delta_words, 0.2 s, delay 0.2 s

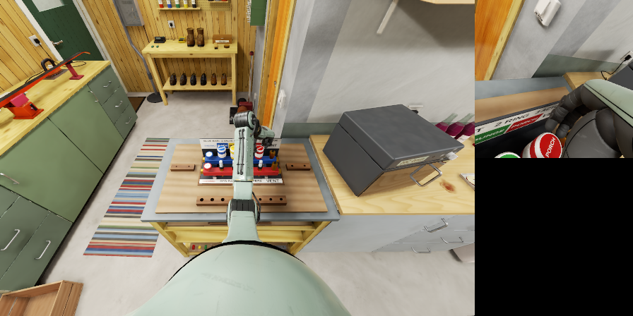R 117 639 632, 0 100 0, 81 0 59, 44, tips 17 22 148, 31 85 150, 8 86 150, -13 52 68. Base. Head 7 49. Camera 1680, 0 75 66, 100 0 0

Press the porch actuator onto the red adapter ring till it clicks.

R right 30 up 30 near 39 ccw 4 open 25t502490500i500516500m500514500r500497511 E500500
